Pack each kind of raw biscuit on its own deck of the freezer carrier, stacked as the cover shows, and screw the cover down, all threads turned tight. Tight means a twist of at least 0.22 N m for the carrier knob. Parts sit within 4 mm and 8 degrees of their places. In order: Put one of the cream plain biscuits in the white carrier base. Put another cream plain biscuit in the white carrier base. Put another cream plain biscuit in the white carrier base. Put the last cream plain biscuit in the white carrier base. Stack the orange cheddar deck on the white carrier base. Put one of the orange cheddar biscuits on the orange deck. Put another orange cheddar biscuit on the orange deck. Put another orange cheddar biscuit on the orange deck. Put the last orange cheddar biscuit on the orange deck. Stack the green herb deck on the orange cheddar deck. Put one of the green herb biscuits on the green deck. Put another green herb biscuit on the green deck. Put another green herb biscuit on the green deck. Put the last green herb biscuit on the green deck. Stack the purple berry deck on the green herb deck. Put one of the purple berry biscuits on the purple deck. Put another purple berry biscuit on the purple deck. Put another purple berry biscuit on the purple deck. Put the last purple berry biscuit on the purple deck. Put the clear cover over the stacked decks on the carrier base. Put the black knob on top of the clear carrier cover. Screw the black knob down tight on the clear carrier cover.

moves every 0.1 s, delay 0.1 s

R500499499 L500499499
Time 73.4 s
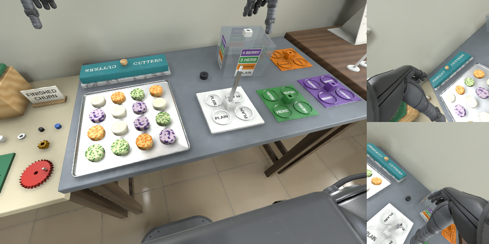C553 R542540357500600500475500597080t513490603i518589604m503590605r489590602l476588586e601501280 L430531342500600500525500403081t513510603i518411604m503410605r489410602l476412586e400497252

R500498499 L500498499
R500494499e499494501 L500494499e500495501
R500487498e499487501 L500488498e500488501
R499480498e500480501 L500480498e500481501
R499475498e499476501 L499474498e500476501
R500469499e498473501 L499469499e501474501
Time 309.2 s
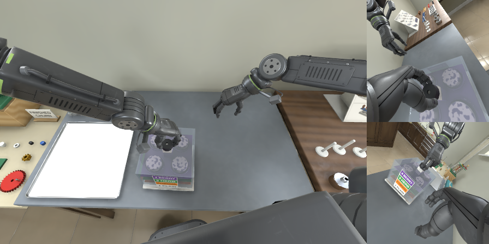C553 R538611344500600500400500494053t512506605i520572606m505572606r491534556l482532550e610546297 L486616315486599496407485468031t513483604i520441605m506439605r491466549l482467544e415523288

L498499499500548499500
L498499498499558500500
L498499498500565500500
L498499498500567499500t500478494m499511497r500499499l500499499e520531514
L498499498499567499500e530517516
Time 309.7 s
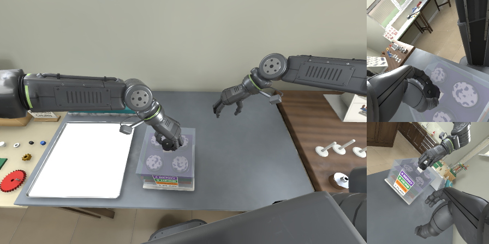C553 R538611344500600500400500494053t512506605i520572606m505572606r491534556l482532550e610546297 L486616315488599507414486549031t514482604i521440605m506439605r492465547l482466544e411546292

L498499498500564500500e537504517
L499499499500545500500
L499499499500524501500
hold
hold
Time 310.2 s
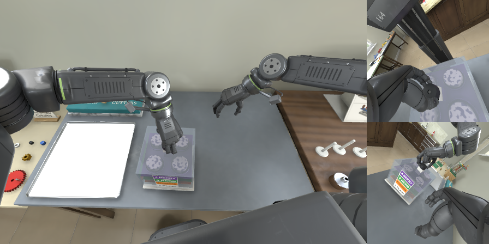C553 R538611344500600500400500494053t512506605i520572606m505572606r491534556l482532550e610546297 L486616315495599512457487589031t515482604i520440605m505439605r492464547l482465543e420547296

hold
L499499499500498500500t499484496i499508499m500509498
L500499499500492500500t499494499i499503499m500503499e498497499
L500499499500473500500t500501500i500499500m500499500
L500499499501453500500t500501500m500499500e478489490
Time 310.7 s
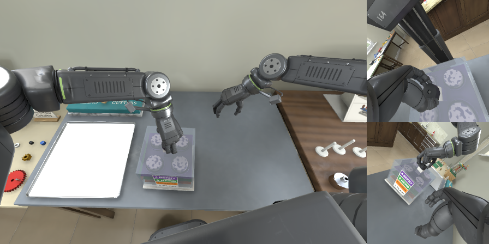C553 R538611344500600500400500494053t512506605i520572606m505572606r491534556l482532550e610546297 L486616315493599511447487584033t514483604i520439605m505438605r492464547l482465543e419546295

L500499500501440500500t501501500i500498500m500498500
L500499499500435500500t501502500i500498500m500498500e477476486
L500499500500433499500t500506500i500494500m500495500r500500501l500500501e486464487
L501499499500435499500i499494500r500502503
L500498499500449498500t499504500i499496500m500497500r500501505l500502504e514450493
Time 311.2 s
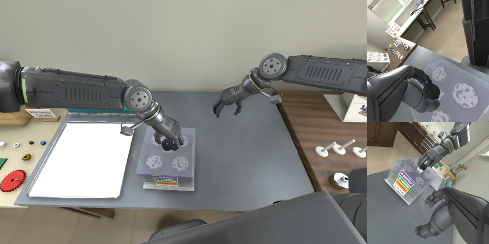C553 R538611344500600500400500494053t512506605i520572606m505572606r491534556l482532550e611546297 L486616315485599501401485505043t514488604i521433605m505432606r492465548l481465543e411533290

L501498498500464498500t499501500i499499500r500501503l500501503
L501499498500474499500t499500500r500500502l501501505e532458497
L500500498500478499500r500499503e544456496
L498500498499479500500l501501503e540464496
L498499498499480500500l500500501e517485498
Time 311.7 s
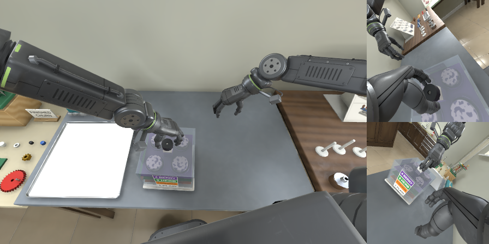C553 R538611344500600500400500494053t512506605i520572606m505572606r491534556l482532550e610546297 L486616315487599495409486461046t513490604i520432605m505432606r492465553l482467549e426513288

L499500497499473500500r500500502l500500501
L499500498500458500500
L498499502501443500500e468544508
L498498504502434499500r500501501
L500498503502432499500
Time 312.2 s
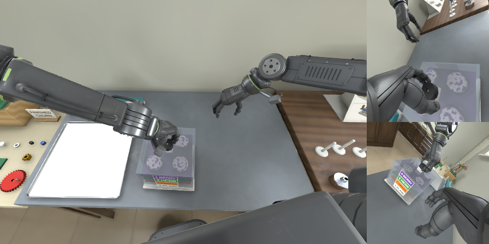C553 R538611344500600500400500494053t512506605i520572606m505572606r491534556l482532550e611546297 L486616315493599487451485414046t513490604i520432605m505432606r492465555l482467550e417525290

L501498501501432500500
L500499499500433500500e532512515
L499500498500433501500e548490512
L498500498500433501500e558478508
L498499498500432501500
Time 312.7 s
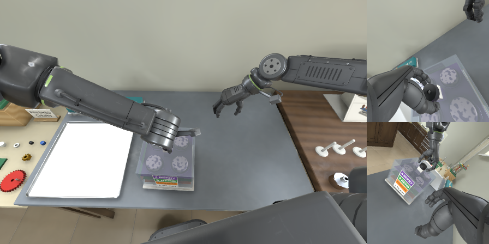C553 R538611344500600500400500494053t512506605i520572606m505572606r491534556l482532550e610546297 L486616315508599487547485413046t513490604i520432605m505432606r492466556l482467550e431527295

L498499498500442501500
L499500498500463501500
L498500498
hold
hold
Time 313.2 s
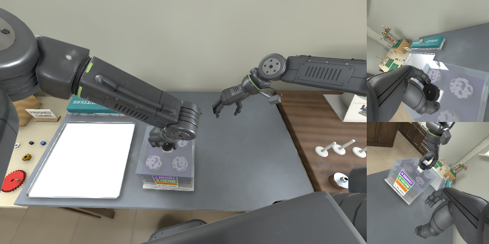C553 R538611344500600500400500494053t512506605i520572606m505572606r491534556l482532550e610546297 L486616316512599493585486449046t513490604i520432605m505432606r492466556l482467550e438528297

hold
L500499499500501500500t499495500i500505500m500505500
L500500499500502500500
L499500499500503500500t500495500i500505500m500506500
L499500498500504500500t500496500i500505500m500506500
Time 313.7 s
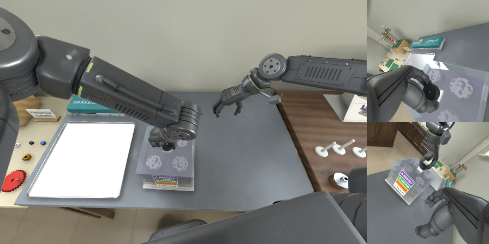C553 R538611344500600500400500494053t512506605i520572606m505572606r491534556l482532550e610546297 L486616316512599493584486448037t512485604i520436605m505436606r492466556l482467550e438528297

L499499498500507500500t500496500i500505500m500501500
L500499498500512500500t500501500i501500500m500501499
L501499499500524500500t500492499i500503499m500505498r500500499l500500499e495490496
L501499499500536500500t501484496i499507498m500509497r500500497l500500498
L501499499500550500500e482486492
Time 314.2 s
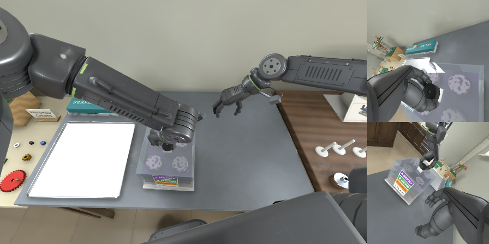C553 R538611344500600500400500494053t512506605i520572606m505572606r491534556l482532550e610546297 L486616316509599490567486427033t513483604i520438605m505437605r492466555l482467549e437525296

L501499498500559499500t501485497i499508499m500510498l501500498e464501493
L501499498500565499500t501485497i499509499m500511497r500500498l501499498e445522493
L500499498501567499500t501482496i499510499m500512497r500500498e441526490
L500499498501567499500t502480495i499511498m500514496r500500498l500500498
L500499497501567500500t502479494r500500498l500500498
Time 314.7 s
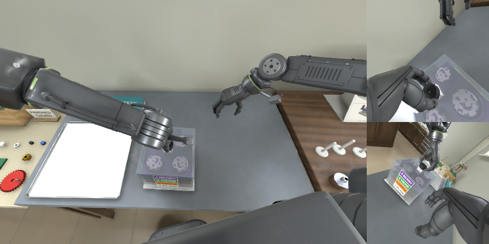C553 R538611344500600500400500494053t512506605i520572606m505572606r491534556l482532550e611546296 L486616315497599486480486403031t513483604i520439605m505439605r492466551l483466546e418530292

L501499496500567500500m500512496r500500498e486481487
L500500495500565499500r500500498l500500498e507469491
L500499497500557499500e514472495
L500499499501548499500e497500499
L500499499501543499500r499499499l500499499e478536502
